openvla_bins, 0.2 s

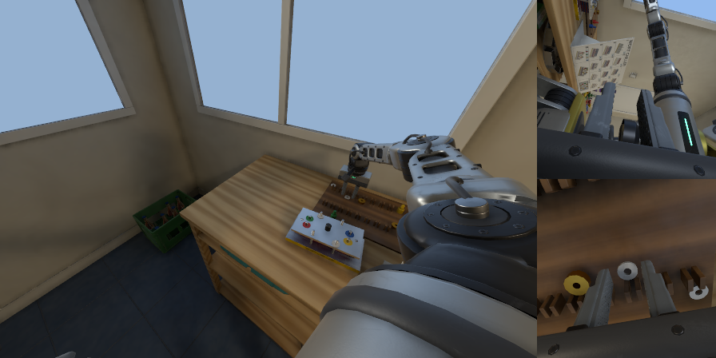R 346 63 774, 3 78 63, -82 -33 46, 32. L -251 239 224, 92 -23 32, 0 -80 -59, 25. Base. Camera 1324, 0 -81 -59

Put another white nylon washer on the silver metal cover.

128 135 133 128 128 128 73 128 128 128 128 128 128 57 128 128 128
